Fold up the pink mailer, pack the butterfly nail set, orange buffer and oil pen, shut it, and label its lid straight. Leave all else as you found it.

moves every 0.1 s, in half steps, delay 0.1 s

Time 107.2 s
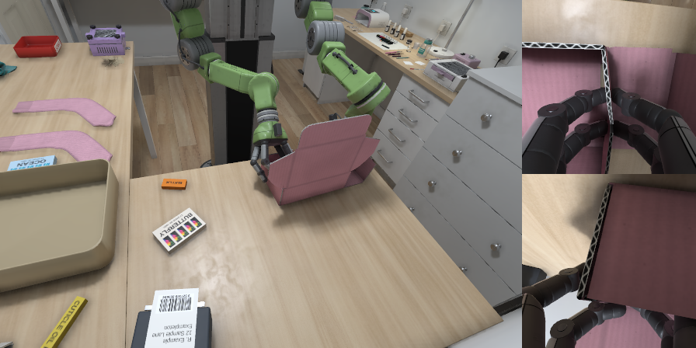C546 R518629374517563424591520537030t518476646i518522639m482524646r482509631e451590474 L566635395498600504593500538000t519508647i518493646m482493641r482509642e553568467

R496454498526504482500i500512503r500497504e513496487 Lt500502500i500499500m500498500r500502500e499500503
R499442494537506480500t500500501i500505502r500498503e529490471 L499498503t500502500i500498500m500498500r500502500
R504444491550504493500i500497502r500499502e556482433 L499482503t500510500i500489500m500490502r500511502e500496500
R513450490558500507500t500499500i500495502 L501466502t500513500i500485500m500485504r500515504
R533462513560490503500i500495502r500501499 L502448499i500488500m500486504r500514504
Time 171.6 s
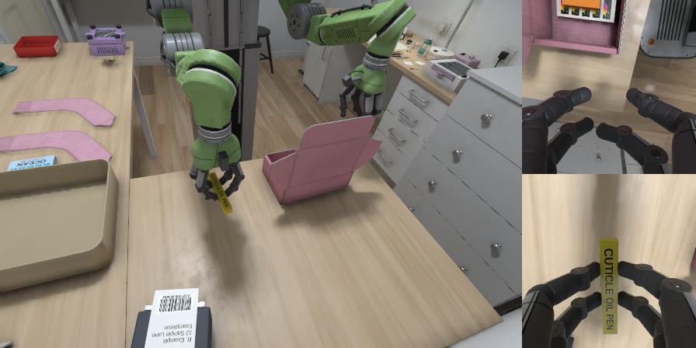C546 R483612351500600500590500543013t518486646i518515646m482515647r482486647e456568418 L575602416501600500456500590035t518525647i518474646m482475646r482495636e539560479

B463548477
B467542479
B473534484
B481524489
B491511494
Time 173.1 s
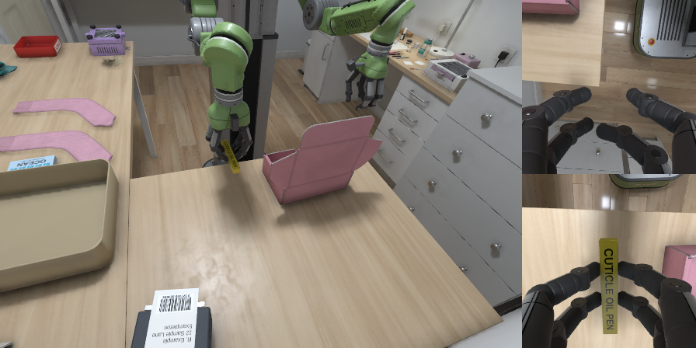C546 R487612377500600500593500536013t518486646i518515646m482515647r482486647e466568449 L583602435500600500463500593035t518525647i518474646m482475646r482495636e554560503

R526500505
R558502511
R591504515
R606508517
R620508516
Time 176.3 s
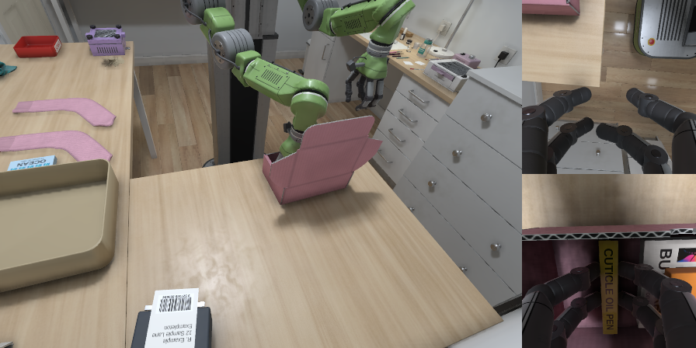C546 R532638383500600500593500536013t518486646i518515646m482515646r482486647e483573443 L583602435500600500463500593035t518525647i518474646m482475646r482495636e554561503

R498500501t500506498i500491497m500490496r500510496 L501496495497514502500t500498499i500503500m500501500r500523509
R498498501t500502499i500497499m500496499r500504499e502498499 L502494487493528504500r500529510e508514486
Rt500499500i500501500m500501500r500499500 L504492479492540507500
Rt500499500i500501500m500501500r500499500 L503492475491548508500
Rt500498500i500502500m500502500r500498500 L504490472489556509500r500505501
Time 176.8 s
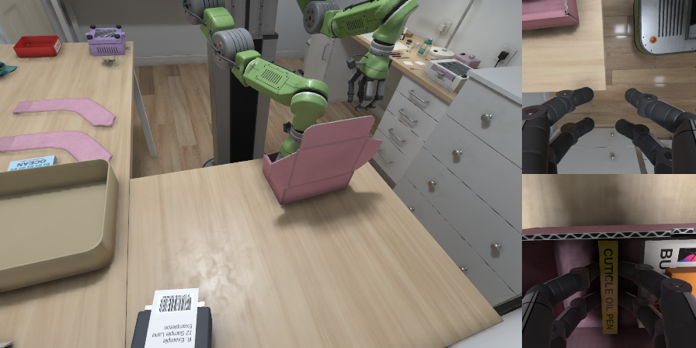C546 R532638383500600500593500536015t518485647i518516646m482516647r482485647e483573443 L584601432497600497479503598031t518524646i518476646m482476646r482519645e555563501

R499494503t500498500i500502500m500502500r500498500 L505490469487560510500
R499482503t500494500i500506500m500506500r500494500 L505488469487560510500
R498466501t500494500i500507500m500506500r500493500 L505488469487560510500
R498446501t500495500i500505500 L505488469487560510500
R498430501 L506488468487560510500
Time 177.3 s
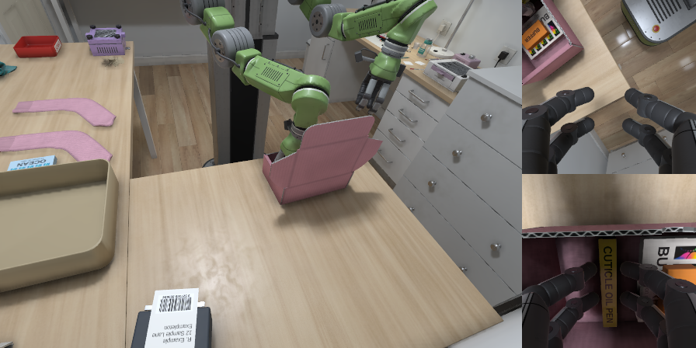C546 R532634383500600499593500536026t518479647i518521647m482521647r482479647e483572444 L585599424485599491530513595031t518523646i518477646m482476646r482523646e559562494

R499408505 L505488466484560508500
R494394513502502499500e500462500 L505490469479560508500
R483392527508512493500e486462508 L503488470475558506500
R470406532512526486500 L505488469474556504500
R465434516519540477500 L505488469473556505500
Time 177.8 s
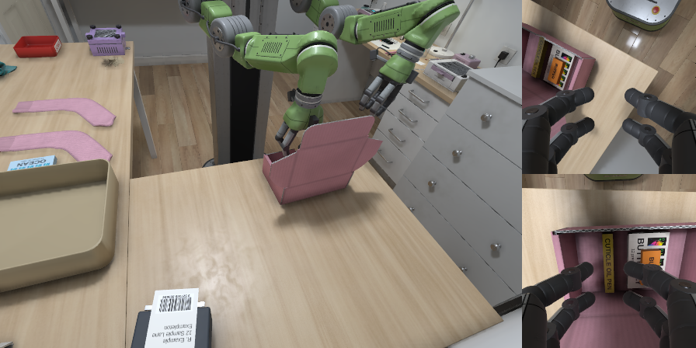C546 R531611385502600500594498533031t518477647i518523647m482523647r482476647e482564445 L586596415472595488572529563031t518523646i518477646m482476646r482523646e566561485

R468456494525550471500 L505488469473556505500
R470468478530556468500 L504488467473556505500
R473470474531558467500 L505490466473556505500
R474470476535556469500 L506490468472556503500
R475468478539552472500 L505490469470554504500
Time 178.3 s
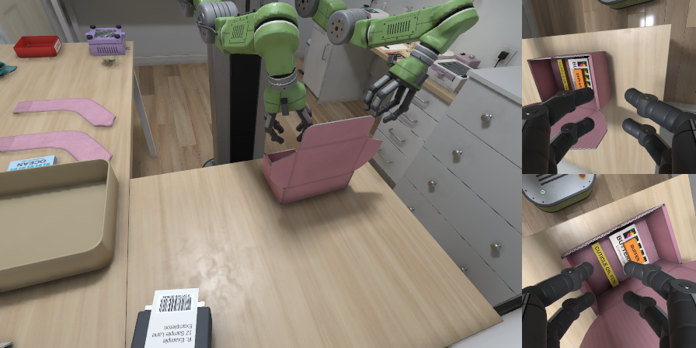C546 R524599385530594514595471488031t518477647i518523647m482523647r482476647e473557444 L587594406460590483590542513031t518523646i518477646m482476646r482523646e572562478

R473468479540550473500 L503488470466554502500
R472468477543548474500 L505488469465552500500
R473470479547546476500 L505488469462550500500
R474470476551544476500 L505488469461548501500
R475472478555540478500 L505490469461548501500
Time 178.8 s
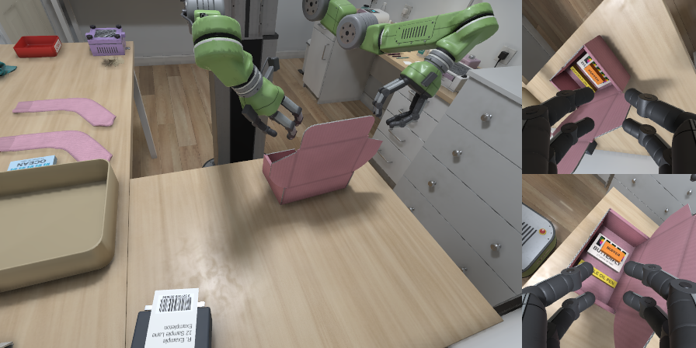C546 R519591379559576526571466438031t518477647i518523647m482523647r482476647e466550438 L589591398449584479582540459031t518523646i518477646m482476646r482523646e578562471

R477470477556536480500 L505490469460548499500
R481468472556534480500 L505490469460548499500
R484470470552530482500 L505488474462544500500
R490478480532520487500 L502492485475526501500
R496490493513508494500 L500496496
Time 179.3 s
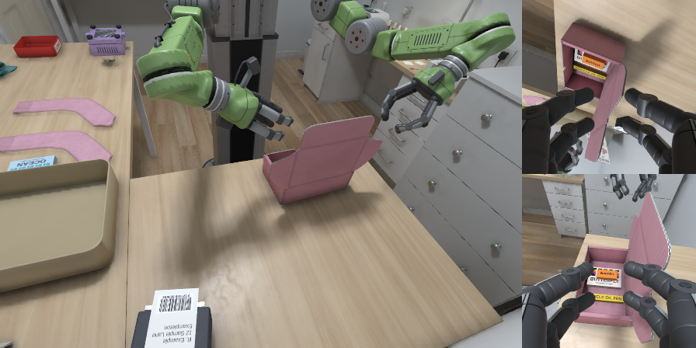C546 R514582372581549534541495409031t518477647i518523647m482523647r482476647e460544428 L590589389439576476556519419031t518523646i518477646m482476646r482523646e584563465

Re500552500 Le496458505
L499496505500500500500
L500498504
hold
hold
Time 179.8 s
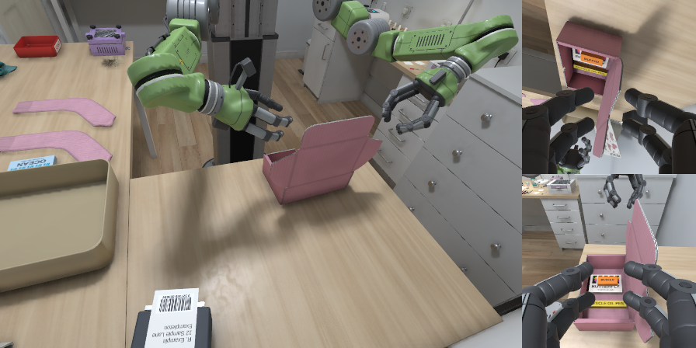C546 R514581371583545534538499408031t518477647i518523647m482523647r482476647e459551427 L590588388438574475552515416031t518523646i518477646m482476646r482523646e585563464

hold
L498498504
R500500504
hold
hold
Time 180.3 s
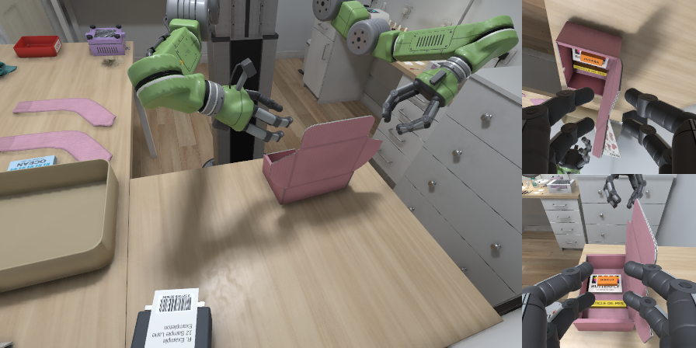C546 R514581370583545534538499408031t518477647i518523647m482523647r482476647e459551427 L590588388438574475552515416031t518523646i518477646m482476646r482523646e585563464

R499498503 L499498503
hold
R507490484502502499500e504502479 L499496498495508499500e501498497
R521478454506504499500 L501494490484520500500
R532470436508504498500 L504494484478526499500e515480482
R529472440 L504494484481522500500
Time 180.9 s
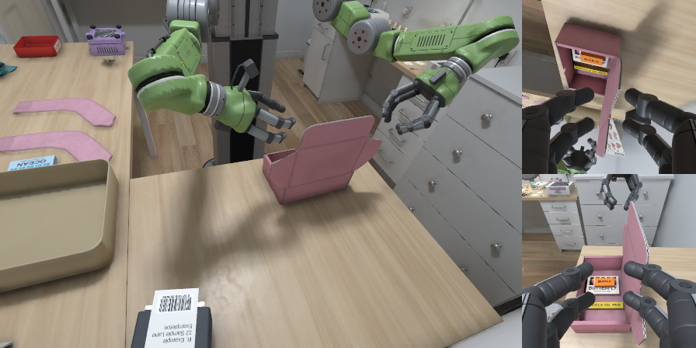C546 R516580367583543534537500407031t518477647i518523647m482523647r482476647e460550423 L590588388436573475547511412031t518523646i518477646m482476646r482523646e585563463

R519484463e509496462 L502496492488514500500e505488492
R509492488 L500496500493506500500
L499494505497502499500
hold
R498498504 L498498504
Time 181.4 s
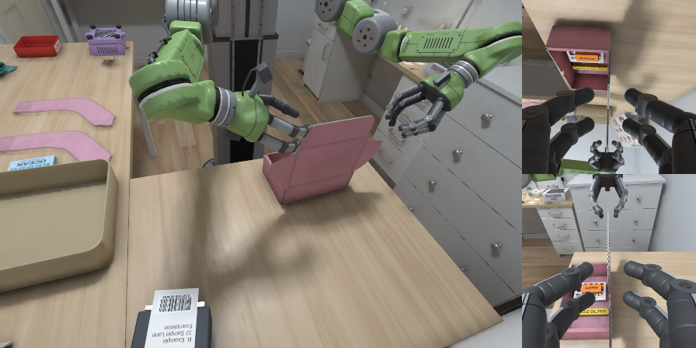C546 R520576358584542534537502407031t518477647i518523647m482523647r482476647e462547414 L590587385434571476536502407031t518523646i518477646m482476646r482523646e587560461

hold
hold
R499500498
hold
hold
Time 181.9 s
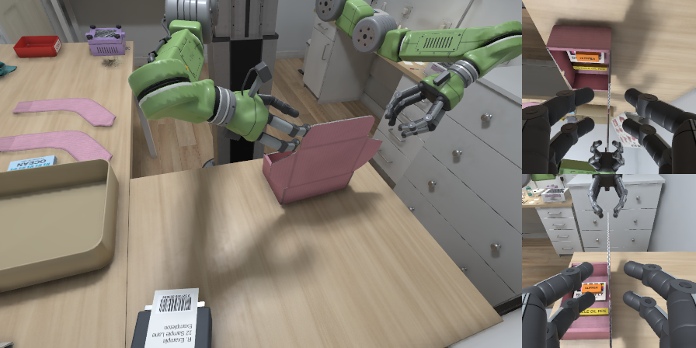C546 R520576357584542534536502407031t518477647i518523647m482523647r482476647e462547414 L590587385434571476536502407031t518523646i518477646m482476646r482523646e587560461

hold
R520510514t500505500i500495500m500494500r500506500 L482516497500498500500t500496500i500504500m500504500r500496500
R541520522497500499500 L466534490500496500500
R555528525t500505500i500495500m500494500r500506500 L455546488500496500500i500504500m500504500r500496500
R554524523496500498500t500501499i500499499m500498499r500502499 L458544488497496499500t500496500i500504500m500504500r500496500
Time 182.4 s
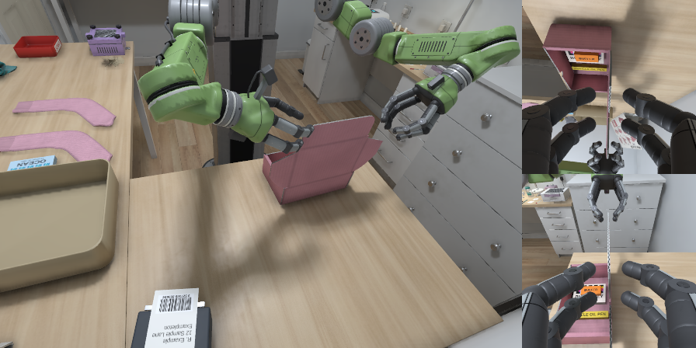C546 R524578359584542534536502407024t518480647i518520647m482519647r482480647e464550416 L587591384434571475537502407025t518520646i518479646m482479646r482521646e585563461

R547524523t500506498i500492498m500492497r500509497 L460540492497496499500t500501500i500501500m500501500r500500501
R539520521497502499500t500502500i500498500m500499500r500502500 L467530492t500494498i500509497m500509497r500491497
R523510514t500503500i500496499m500495499r500505499 L479516496t500499500i500501500m500501500r500498500
Rt500507498i500489496m500488496r500511496 L493506500500498500500t500496499i500506498m500507498r500493498
Rt500499501i500501501m500502501r500498501 Lt500489497i500516494m500516494r500484494
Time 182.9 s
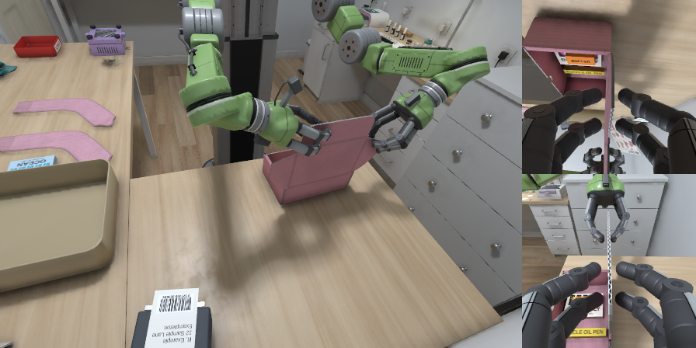C546 R535584364585542532536499407015t518485646i518515646m482514646r482486646e468555420 L578600381435571473539501408014t518516645i518486645m482486645r482514645e579570463

Lt500501501i500499501m500499501r500500501
Rm500509503r500492503 Lt500496499i500506498m500506498r500494498
Rm500504501r500496501 Lt500506503i500490504m500491504r500509503
Rm500501500r500499500 Li500493503
R499496505 Lt500504502i500493503
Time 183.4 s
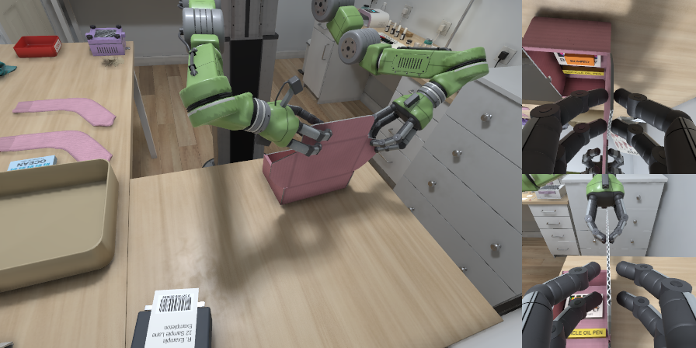C546 R535584364585542532536499407016t518484647i518516647m482516647r482484647e468555420 L578600381435571473540501408005t518512645i518491644m482491644r482509644e579570463

Lm500497501r500503501
hold
hold
Rt500504500i500497500m500497500r500503500 Lt500496500i500503500m500504500r500497500
Rt500506500i500495500m500495500r500505500 Lt500494500i500505500m500506500r500495500
Rt500506500i500495500m500495500r500505500 Lt500494500i500505500r500495500
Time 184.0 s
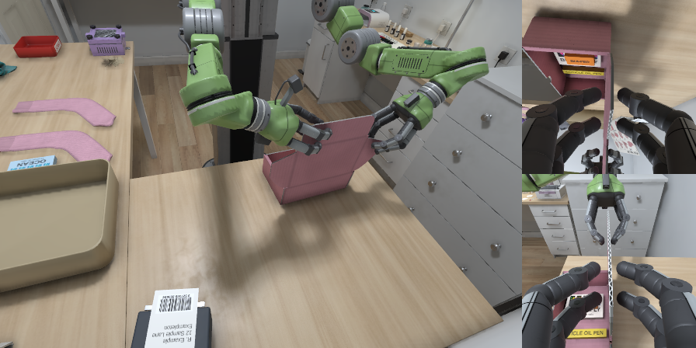C546 R535583364585542532536499407015t518485647i518516647m482516647r482484647e468555420 L578600381435571473540501408014t518515647i518485647m482484647r482516647e579570463

Rt500506500i500495500m500495500r500506500 Lt500494500i500505500m500506500r500495500
Rt500506500i500495500m500495500r500506500 Lt500494500i500505500m500506500r500495500
Rt500505500i500495500m500495500r500506500 Li500505500m500506500r500495500
Rt500501500i500499500m500495500r500505500 Lt500500499i500505500m500501499r500495500
Rt500506497i500491496m500492496r500507496 Lt500494497i500507497m500508496r500495497
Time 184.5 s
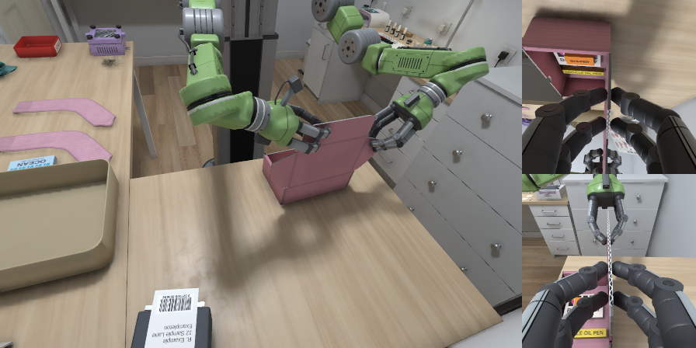C546 R535583364585542532536499407000t518493648i518510647m482509647r482492647e468555420 L578600381435571472540501408000t518507648i518491647m482491648r482509647e579570463

Rt500515492i500479489m500480489r500519489 Lt500485492i500519490m500520489r500483491
Rt500523486i500469480m500470480r500530480 Lt500476487i500529482m500531482r500472483
Rt500523485i500467479m500469479r500531479 Lt500474485i500532479m500533479r500469480
Rt500523486m500469480 Lt500475486r500470481
R497498502497500499500t500522487i500468480r500530481 Lt500476486
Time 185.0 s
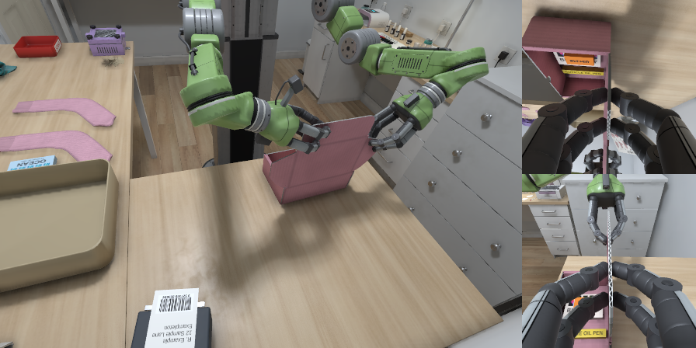C546 R535584364585542532536499407000t518495646i518508646m482507646r482494646e468555420 L578600381435571473540501408000t518506647i518493647m482493646r482506646e579570463

R496498505488500496500 Li500532479
R495498510476500491500
R493500516464500487500
R491502520455500483500
R491504520448500480500
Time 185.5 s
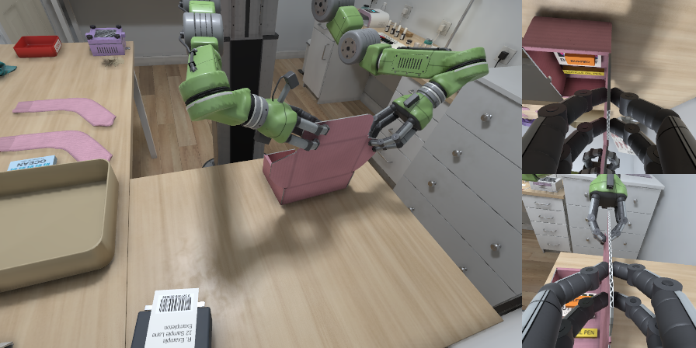C546 R535584365587542526535483408000t519495646i518508646m482507646r482494646e467560426 L578600381435571473540501408000t518506646i518493647m482493646r482506646e579570463

R490506518447498478500
R492508517447498478500
R492510517445500479500
R493512516445500479500
R492514514445500479500
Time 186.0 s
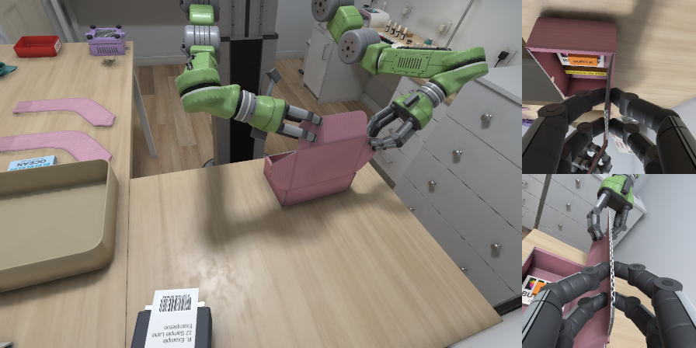C546 R533585369594534508528439426000t519496646i518508646m482506646r482493646e463571440 L578600381435571472540501408000t518506646i518493647m482493647r482505645e579570463

R494516513445498479500
R493518511445500479500
R494518509445500479500
R495518508447500478500m500471481r500531479
R497520507448500480500
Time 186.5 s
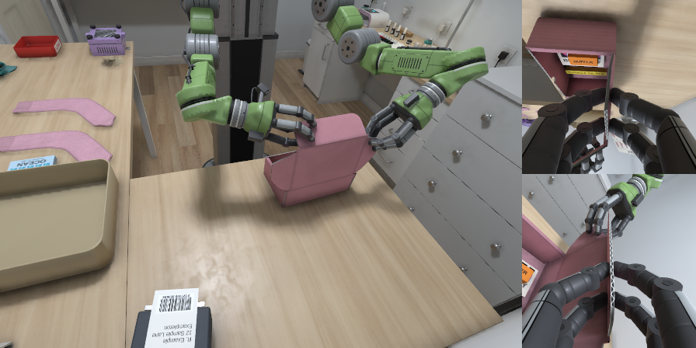C546 R532588372598517496514408463000t519496646i518508646m482506646r482493646e461580451 L578600381435571472540501408000t518506646i518493647m482493647r482505645e579570463

R496520505446500481500
R497520502445500479500 Li500533478m500533479r500472482
R498520501445500479500
R499520498445500479500
R499520498446500481500
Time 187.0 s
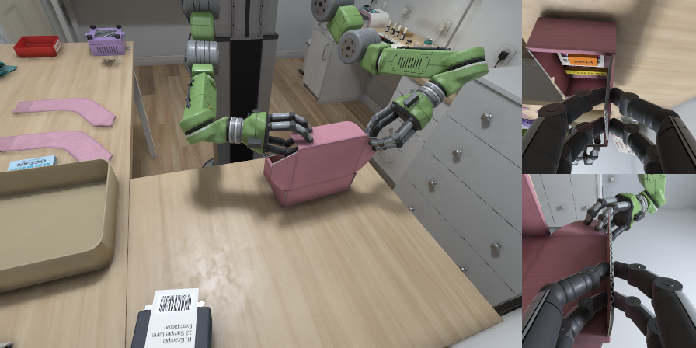C546 R532593372600496494497400508000t519496646i518508646m482506646r482494646e461585452 L578600381435571472540501408000t518506646i518493647m482493647r482505645e579570463

R500518496448500480500
R501518495452502482500
R501514495461502486500
R500510496472500489500
R499504498484500493500
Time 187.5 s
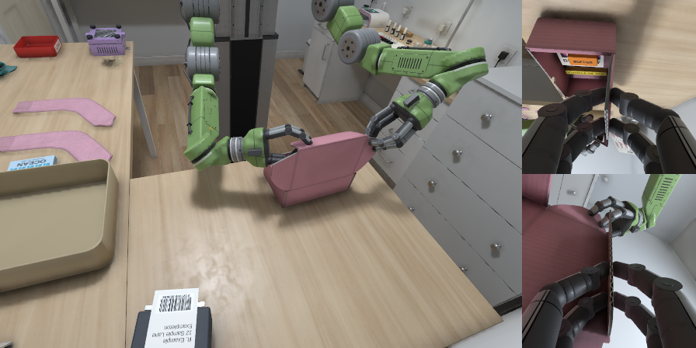C546 R533597371598478499482414548000t518496646i518508646m482506646r482494646e462587445 L578600381435571472540501408000t518506646i518493647m482493647r482505645e579570463

hold
L499496503
hold
R498498504500500500500t500516491i500474485m500477486r500524486 Li500533477r500473483
R496494505512500504500t500505497i500490496m500492496r500509496
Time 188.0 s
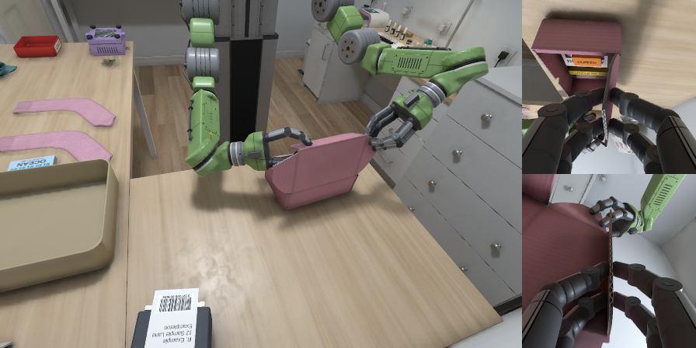C546 R533597371597476500479418553000t518496646i518508646m482506646r482494646e462586443 L578600381435571472540501408000t518506646i518493647m482493647r482505645e579570463

R497490507526500512500t500499500i500501500m500501500r500499500
R496486509541502517500t500499500i500501500m500501500r500499500
R496482509549502519500t500498500i500501500m500501500r500499500
R496480509555500521500t500498500i500501500m500501500r500498500
R497478507555500521500t500493500i500504499m500505499r500495499
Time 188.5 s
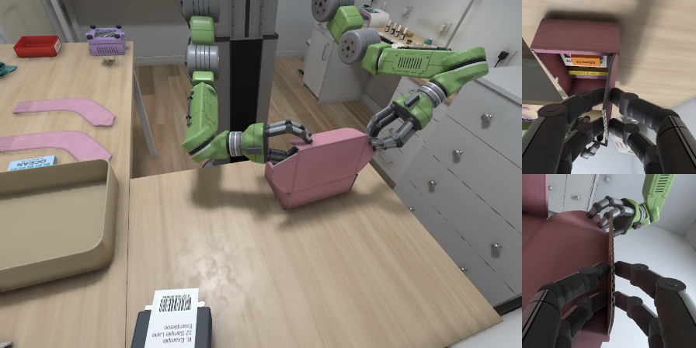C546 R532595372599487495489405530002t518494646i518512647m482509647r482491647e461587450 L578600381435571472540501408000t518506646i518493647m482493647r482505645e579570463

R498480504549500519500t500488501i500510499m500512500r500489500
R498482501545500517500t500484500i500517498m500517500r500484500
R487484501536500513500t500483500i500521498m500517500r500483500
R472486503524500509500m500511500r500488500
R452490506512500504500i500504500
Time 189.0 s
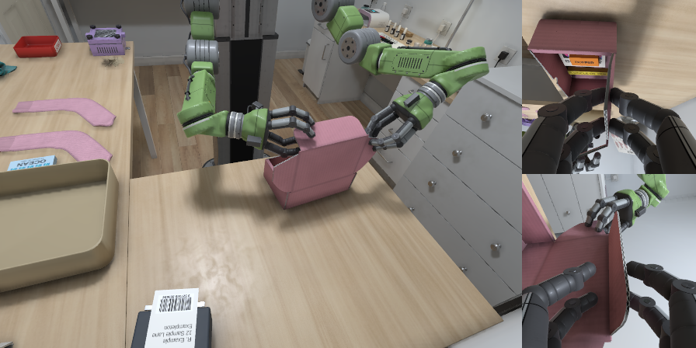C546 R531591372600506493505401488036t518477646i518528646m482524646r482477646e460584453 L578600381435571473540501408000t518505646i518493647m482493647r482505645e579570463

R436492506503498501500i500497501
R417494506493496500500t500499500i500495501
R409496501483492499500
R434496491466482502500
R465496481450472507500
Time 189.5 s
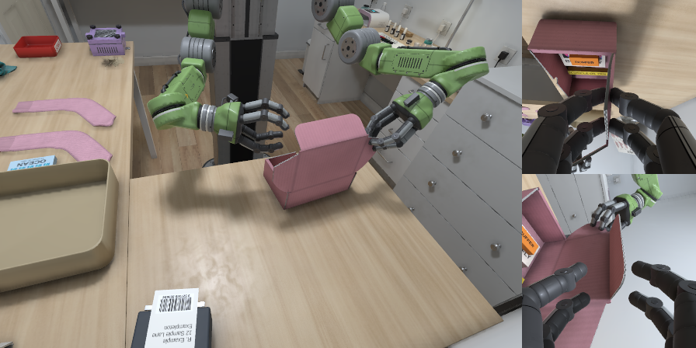C546 R514589373600508495507401488045t518470646i518531646m482530646r482470646e457583453 L578600381435571473540501408000t518505646i518493647m482493647r482505645e579570463

R489494474442464509500
R495494473441464510500
R499494475441464510500
R497494476442464512500
R495492477442464512500
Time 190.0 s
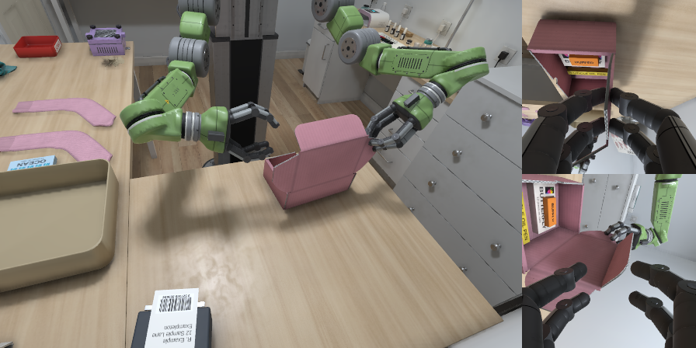C546 R509589367597518518510408537045t518470646i518530646m482530646r482470646e455577434 L578600381435571473540502408000t518505646i518493647m482493647r482505645e579570463

R496492479443464511500
R498494478443464511500 Li500534476r500473484
R498494478442466512500
R498494478441466510500
R496492479441466510500
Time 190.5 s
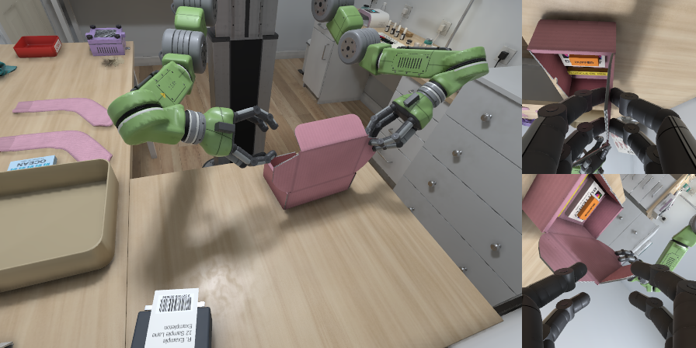C546 R508589361586540533498439579045t518470646i518530646m482530646r482470646e456567418 L578600381435571473540501408000t518505646i518493647m482493647r482506646e579570463

R496492479442466512500
R497492480443466511500
R499494482450468510500
R499494487456474508500e514486492
R499494491466480506500 Le502500496
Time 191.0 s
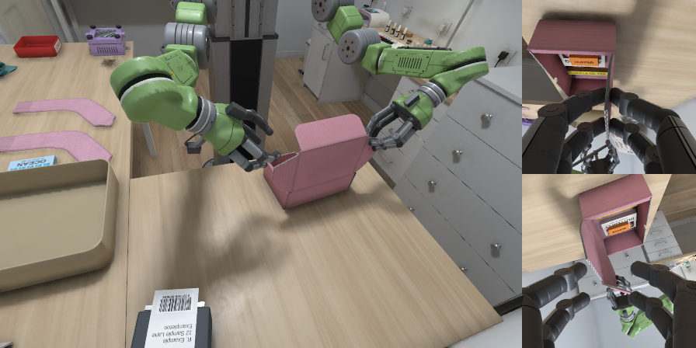C546 R507588355571563531474482595045t518470646i518530646m482530646r482470646e460562412 L578600381435571473540501408000t518505646i518493647m482493647r482506646e579570463

R497496495475486506500e507492500
R497498499486492504500
hold
hold
hold
